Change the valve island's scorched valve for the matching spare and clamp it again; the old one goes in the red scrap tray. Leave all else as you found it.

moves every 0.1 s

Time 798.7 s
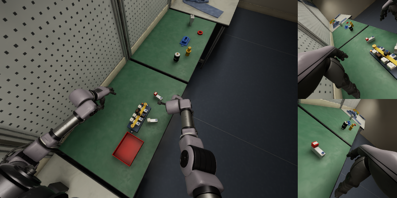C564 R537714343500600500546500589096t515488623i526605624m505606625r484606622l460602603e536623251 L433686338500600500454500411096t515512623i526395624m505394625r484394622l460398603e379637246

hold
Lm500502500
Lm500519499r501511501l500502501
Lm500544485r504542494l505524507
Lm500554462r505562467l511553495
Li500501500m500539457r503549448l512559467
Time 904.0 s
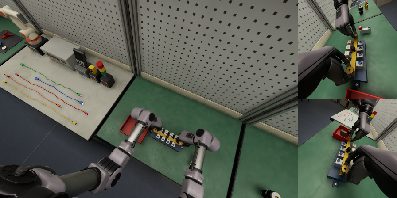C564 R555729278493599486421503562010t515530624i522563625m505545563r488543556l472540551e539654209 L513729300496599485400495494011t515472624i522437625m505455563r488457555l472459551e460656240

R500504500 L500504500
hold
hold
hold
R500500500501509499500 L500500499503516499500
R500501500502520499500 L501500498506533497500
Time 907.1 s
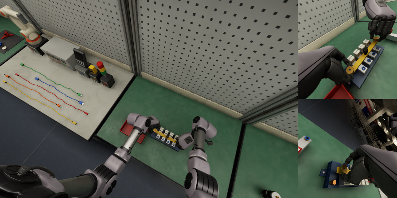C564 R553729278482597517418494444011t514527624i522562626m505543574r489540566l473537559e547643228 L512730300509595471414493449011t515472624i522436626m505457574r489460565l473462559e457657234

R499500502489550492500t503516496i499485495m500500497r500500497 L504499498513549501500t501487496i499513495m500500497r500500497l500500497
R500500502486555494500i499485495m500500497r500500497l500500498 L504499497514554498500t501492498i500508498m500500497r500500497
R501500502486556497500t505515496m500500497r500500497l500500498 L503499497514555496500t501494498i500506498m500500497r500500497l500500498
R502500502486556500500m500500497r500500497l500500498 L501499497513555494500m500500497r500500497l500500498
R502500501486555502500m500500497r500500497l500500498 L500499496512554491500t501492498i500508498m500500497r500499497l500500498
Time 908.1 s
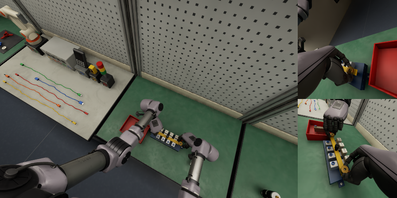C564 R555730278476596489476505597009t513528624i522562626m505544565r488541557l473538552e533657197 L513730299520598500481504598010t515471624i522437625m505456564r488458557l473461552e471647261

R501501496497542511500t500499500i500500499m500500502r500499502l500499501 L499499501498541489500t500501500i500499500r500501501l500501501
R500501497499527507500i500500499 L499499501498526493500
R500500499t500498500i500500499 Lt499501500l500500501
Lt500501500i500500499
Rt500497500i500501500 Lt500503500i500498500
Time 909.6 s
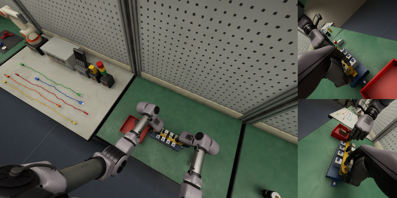C564 R554729278498600495417501555017t515524624i522569625m505543574r489540566l473537559e537655205 L513729300499600499418500557018t515476624i522431625m505457574r489460566l473462559e466652251

R497501499514446497500 L499500503489446509500
R498500498514446500500 L497500503487446507500
R499500498514446502500t501502500i500498500 L496500503486446504500t501498500i500503500
R501500498513446505500t500503500i499496500 L496501502486447502500t500496500i499504500
R502500498511449507500 L496502501487450499500i499504500
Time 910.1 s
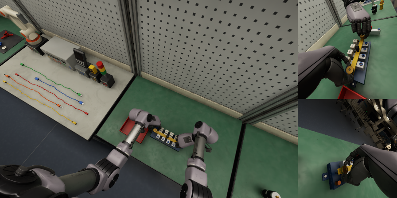C564 R554729278488598516408495461014t515525624i522566625m505543574r489540566l473537560e544648220 L512729300504596473406494465014t515474624i522433626m505457574r489460566l473462559e458656239

R502499500509455508500t500498500i500496500 L498503501488455497500t500497500i500499500
R500500500505472506500i499496500 L498503501493472498500t500497500i500499500
R500500500499503499500i499496500 L501501500501503501500t500497500
R500500500494529494500t500502500i500498499 L504500499508529502500t500497499i499506498
R499500501490546492500t500509499i499492497m500500498r500500498l500500498 L505499499512545502500t501492498i499511497m500500497r500500497l500500498
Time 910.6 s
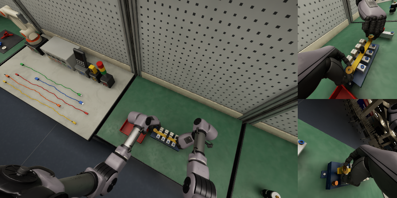C564 R554729278486598516410495457013t515525624i522563625m505543574r489540566l473537559e546645226 L512730300505596473408494461011t515472624i522435625m505457574r489460566l473462559e457657235

R499500503488552493500t501514497i499488495m500500497r500500497l500500497 L505499499514552500500t502486496i499515495
R500500503487554495500t502514497i499486495m500500497r500500497 L504498498514554498500m500500497r500500497l500500497
R501500503487554498500i499485495m500500497r500500497l500500498 L502498497514554495500t501485496m500500497r500500497
R502500503486554501500m500500497r500500497l500500498 L501499497513555492500m500500497r500500497l500500498
R503500502486555504500m500500497r500500497l500500498 L501499498511555490500m500500497r500500497l500500498
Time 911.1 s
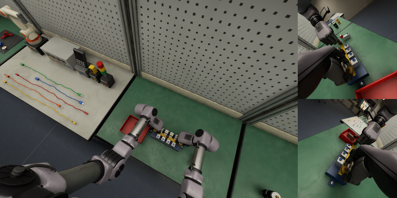C564 R554730278498600495415501552010t514527624i522561625m505544569r489540561l473537555e538654209 L513730300499600499416500554010t514471624i522437625m505457569r489460560l473462555e464654247

R504500501487554506500t503514496i499486495m500500497r500500497l500500498 L500499498508554489500m500500497r500499497l500500498
R504500500489554508500 L499499499506554487500
R504501499491553511500m500500497r500501498l500501498 L499499500503554486500m500500497r500499498l500499498
R504501498493553512500t502508498i499492497m500500499l500500499 L499499500501553486500t501491498i499508498m500500499r500500499l500500499
R504501497495546511500t501501500i500499500m500500501r500500501l500500501 L500499501499546488500t500499500i500501500m500500501r500500501l500500501
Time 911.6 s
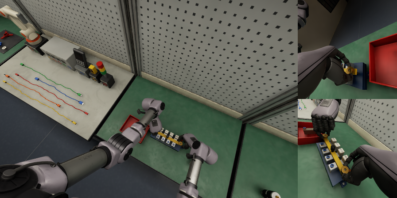C564 R555730278471595492494506600011t513527624i522562625m505544565r488541558l473538553e531657196 L513730299523597497496504600010t514471624i522436625m505456565r488459557l473462553e472646262

R502500497498530508500t500499500i500501500 L500499501498531492500t500501500i500499500
R500498499500498500500 L502499500499499500500
R498498500502471492500t501499500 L503499499501471508500t500501500
R497498501504454488500t501499500i500500499 L502500498501455513500t500502500i500500499
R497499501507447488500t500498500i500501500 L502500499499449514500i500499500
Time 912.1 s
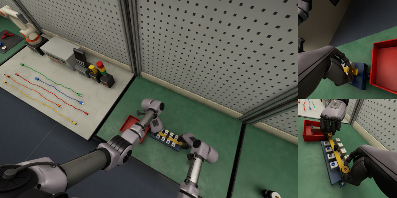C564 R555729278482598488464505593014t513525624i522565625m505544567r489540559l473538554e532657197 L514730299515599502466503594014t514474624i522435625m505456567r488459559l473462554e472647260

R497499502510445490500t500499500 L502500501496446514500i500499500
R496500500511446492500 L501500502493446512500
R497500499513446494500i500501500m500500501r500500501l500500501 L500500503491446511500t500502500i500499500m500500504r500501503l500501502
R497500499514446496500i500502500m500500503r500500502l500500502 L498500503489446509500
R499501498515446499500t501500500m500500504r500500504l500500502 L497500503487446507500m500500504r500501504l500500503
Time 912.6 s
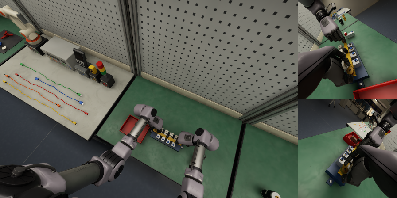C564 R554729278500600504402499521015t513525624i522567625m505543569r489540561l473538556e539653210 L513729300495599490403498524016t514476624i522433625m505457570r489460561l473463556e463654246

R499501498514445502500t502502500i500497500m500500506r500500506l500500504 L496500503486446505500t501497500i500500501m500500505r500500505l500500504
R501500498513445505500t502504500i500496500m500500505 L496501502486446502500t501495500i500502501
R501499499512448507500i500496500 L497502501486449500500i500503500m500500502
R501499500509454508500t500503500 L497503500488455497500t500496500i500501500
R501500500505470506500i500495499 L499503501493470497500t500496500
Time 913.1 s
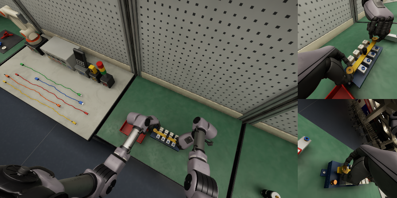C564 R553729278478596517423494436012t515527624i522564626m505543574r489540566l473538559e547643229 L512730300514594469420493441012t515471624i522434626m505457574r489460566l473463560e456657233

R500500500500500500500t500509498i499490497m500500497r500500498l500500498 L501502500500500500500t501496499i500505499l500500499
R500500500495528494500t501514496i499485494r500500497 L504501499507527503500t501491497i499511497m500500497r500500497l500500498
R499500501490545492500m500500497r500500497l500500497 L505499499512545503500t502485495i499516495l500500497
R500500502488552493500t504515496i499485495m500500497r500500497 L505499498514552501500t501487496i499512496m500500497r500500497
R500500502486555495500m500500497r500500497l500500498 L504499497514554498500t501489497i499510497m500500497r500500497l500500497
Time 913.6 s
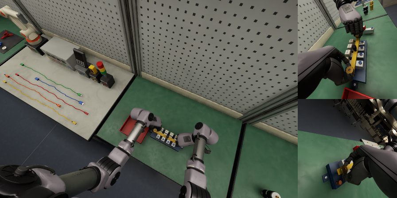C564 R554729278496599511400497493009t512529624i522562625m505544570r489540562l473538556e543649218 L513730300496598483400496497010t514471624i522437625m505457571r489460563l473463557e460656240

R501500502486554498500m500500497r500500497l500500498 L503499496513553495500t502487496i499511496m500500497
R502500502486555500500t506515496m500500497r500500497l500500498 L502499497512554492500t502485496i499513496m500500497r500500497l500500498
R503500501486556503500 L501499497511556490500m500500497r500499497l500499498
R503500500487556506500m500500497r500501497l500501498 L500499497509555488500m500500497l500499498
R503501499488555509500 L499499498506554487500m500500497r500499498l500499498
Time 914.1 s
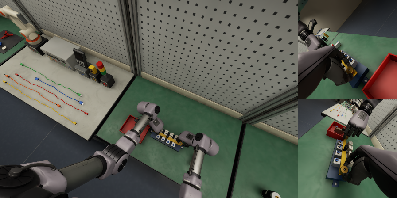C564 R555730279491599489438503578009t512528624i522562625m505544565r488541557l473538553e536655205 L513730300507600503441502580010t514471624i522437625m505457566r488459558l473462553e466652252

R503501497490556511500 L498499499504555486500
R503501496493554512500t504510498i499491497 L499499500501553486500t501490497i499508497
R502501496496548512500t501502500i500498500r500500501 L499500500499546488500t500498499i500502499m500500501r500500501l500500501
R501501496498538510500t500499500i500499500m500500501l500500501 L499499500498537491500t500501500i500500499
R499500497499521506500t501499500i500500499 L500499500498521495500i500501500
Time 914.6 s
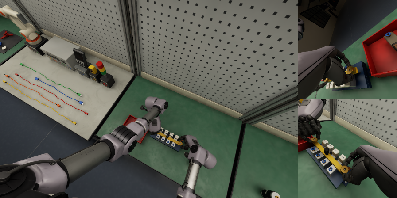C564 R556730277465594498514508599011t511528624i522564626m505544565r488541557l473539553e529658192 L513730299527596489518506598012t515472624i522435625m505457565r488459558l473462553e477641269

Rt501498500i500500499 L500499500t500501500i500499500
hold
R500500500t500496500i500502500 Lt499503500i500498500
R500500501500496498500t500497500i500502500 L500500499500495501500
R499499501501482495500t500499500i500502500 L501501499501482505500t500502500m500500501r500501501
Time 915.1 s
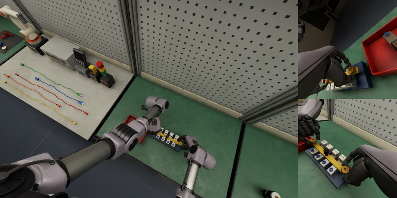C564 R555730277466594497511507599016t512524624i522566625m505544565r488541557l473539553e528658191 L513729299526596490514506599016t514475624i522433625m505457566r488459558l473462553e478639271

R498497501502466491500t501500500i500502500m500500503r500499503l500499502 L501501499502467509500i500499500m500500505r500501504l500501503
R499497502504455489500t502500500m500500506r500499505l500499504 L502500499501456512500i500499500m500500506r500501505l500501505
R498498503507448488500i500501500m500500506r500499506l500499504 L502500500499448514500m500500506r500500505
R497499502509447490500t502500500i500501500m500500505r500500505l500500503 L502500502497446514500l500500503
R496500501511445491500l500500502 L501500502494445513500m500500502r500500502
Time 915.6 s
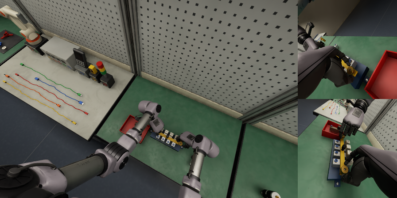C564 R555729278493599490432502574017t514524624i522568625m505543573r489540565l473538558e535656203 L513730300504600502434501575017t515476624i522432625m505457573r489460565l473463559e468651254

R496500499513446494500m500500502r500500502 L500500502491447511500m500500501
R497500499514445496500l500500501 L499500503489446510500r500500501
R499501498515445499500 L498499503488446508500
R499501498514447502500t500501500i500498500 L497500503487447505500t501499500i500502500
R500500498513447505500t500504500i500496500 L496501502486447502500t501496500i500504500
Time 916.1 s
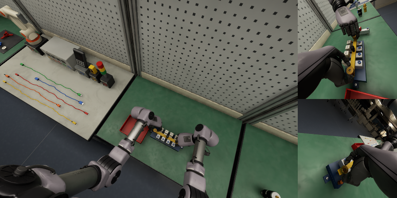C564 R554730278495599513401497483016t515524624i522568625m505543574r489540566l473538559e542651216 L512729300498598479401495487016t515475624i522433625m505457574r489460566l473462559e460656242

R501499499512448507500i500496500 L496502501486448499500
R502499500509454508500t500503500i500496500 L497503501488454497500t500497500i500499500
R501500499505468506500t500498500i500496500 L498504501492468497500t499497500
R500500500500497501500t501503499i500497499 L501502500500497500500t500499500i500503500
R500500500496525495500t501509498i499491497m500500497r500500498l500500498 L504500499507525502500t501493499i499510498m500500498r500500498l500500499
